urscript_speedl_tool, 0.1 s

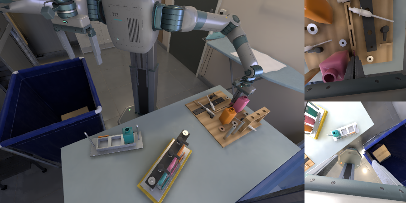R -287 318 538, 0 100 0, -95 0 30, 128. L 610 738 684, 0 100 0, -46 0 89, 3. Base. Camera 789, 1 74 67, 100 -1 0

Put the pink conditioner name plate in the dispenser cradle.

speedl(in_tool([0.000, 0.000, 0.000, 0.00, 0.00, 0.00]), a=5) # right
rq_move(0) # right
speedl(in_tool([-0.003, -0.003, -0.064, 0.00, 0.00, 0.00]), a=5) # left
rq_move(254) # left
set_base([0.000, 0.000, 0.00])
